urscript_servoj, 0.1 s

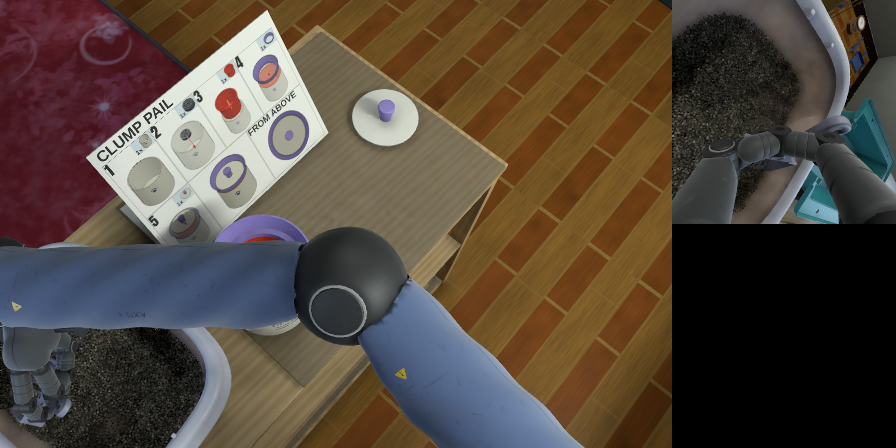R joints 117 -4 -128 62 -53 69 29, 837 199 169, -39 28 -88, -65 60 47, 0, tips 0 -2 164, 15 -26 119, -15 32 179. Torso joints 531. Base. Camera 444 -28 1173, 30 -26 -92, -65 -76 0
servoj([2.0424, -0.0695, -2.2270, 1.0742, -0.9334, 1.2095, 0.4996])
rq_move(255)
set_thumb([0.000, -0.002, 0.164])
set_index([0.015, -0.026, 0.119])
set_middle([-0.015, 0.032, 0.179])
set_torso([0.531])
set_base([0.000, 0.000, 0.0000])

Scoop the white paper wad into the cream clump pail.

servoj([2.0113, 0.0131, -2.1313, 1.1856, -0.9068, 1.0109, 0.5346])
set_thumb([0.000, 0.003, 0.162])
set_index([0.015, -0.026, 0.118])
set_middle([-0.015, 0.018, 0.174])
set_base([0.000, 0.000, -0.0001])
